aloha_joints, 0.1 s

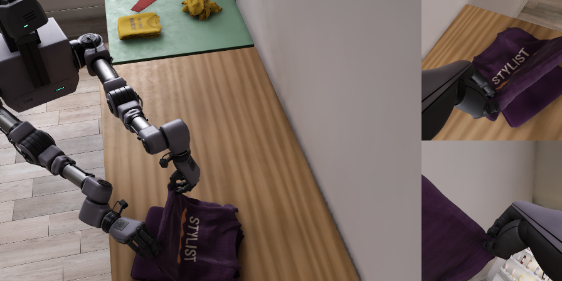R joints 74 -20 23 39 -9 -46, 865 64 198, 75 33 -57, 51 28 82, 3, tips 17 36 125, 21 54 127, 5 54 127, -11 48 122, -28 49 109. L joints 87 -4 26 -1 -101 49, 716 214 199, -25 -42 -87, -67 -58 47, 3, tips 13 -35 125, 21 -52 126, 5 -52 127, -11 -48 122, -28 -48 109. Torso joints 287. Base. Camera 1473 -120 1370, -56 35 -75, 53 85 0
[1.522, -0.062, 0.447, -0.026, -1.763, 0.855, 0.03, 0.013, -0.035, 0.125, 0.021, -0.052, 0.126, 0.005, -0.052, 0.127, -0.011, -0.048, 0.122, -0.028, -0.048, 0.109, 1.300, -0.354, 0.407, 0.678, -0.162, -0.804, 0.03, 0.017, 0.036, 0.125, 0.021, 0.054, 0.127, 0.005, 0.054, 0.127, -0.011, 0.048, 0.122, -0.028, 0.049, 0.109, 0.287, 0.000, 0.000, 0.000]

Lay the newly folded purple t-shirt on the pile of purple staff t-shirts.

[1.497, -0.067, 0.487, -0.034, -1.781, 0.855, 0.00, 0.018, -0.061, 0.115, 0.020, -0.039, 0.120, 0.005, -0.043, 0.122, -0.011, -0.047, 0.122, -0.029, -0.048, 0.109, 1.281, -0.352, 0.432, 0.663, -0.178, -0.795, 0.00, 0.018, 0.060, 0.116, 0.020, 0.036, 0.119, 0.005, 0.044, 0.122, -0.010, 0.048, 0.122, -0.029, 0.049, 0.109, 0.287, 0.000, 0.000, 0.000]
